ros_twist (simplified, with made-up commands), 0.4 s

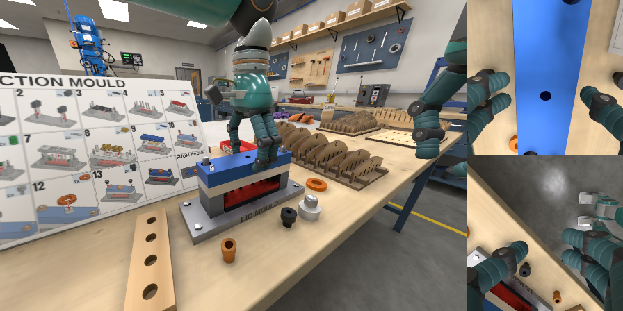R 381 -201 1020, 1 1 -100, -100 -1 -1, 32, tips 0 -25 146, 12 24 147, -12 24 147. L 495 19 963, 1 -1 -100, 78 62 1, 67, tips 0 43 146, 12 -42 146, -12 -41 146. Base. Head 7 22. Camera 200 11 1079, 92 11 -37, 12 -99 0

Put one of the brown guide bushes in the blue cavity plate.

right_twist: {linear: {x: -0.003, y: 0.032, z: 0.000}, angular: {x: 0.00, y: 0.00, z: 0.15}}
right_gripper: {position: 0.032}
right_thumb: {thumb_x: 0.000, thumb_y: 0.000, thumb_z: 0.000}
right_index: {index_x: 0.000, index_y: 0.000, index_z: 0.000}
right_middle: {middle_x: 0.000, middle_y: 0.000, middle_z: 0.000}
left_twist: {linear: {x: -0.002, y: 0.002, z: 0.050}, angular: {x: 0.00, y: 0.00, z: 0.00}}
left_gripper: {position: 0.069}
left_thumb: {thumb_x: 0.000, thumb_y: -0.002, thumb_z: 0.000}
left_index: {index_x: 0.000, index_y: 0.000, index_z: 0.000}
left_middle: {middle_x: 0.000, middle_y: 0.000, middle_z: 0.000}
cmd_vel: {linear: {x: 0.000, y: 0.000}, angular: {z: 0.000}}
head: {pan: 0.00, tilt: 0.00}
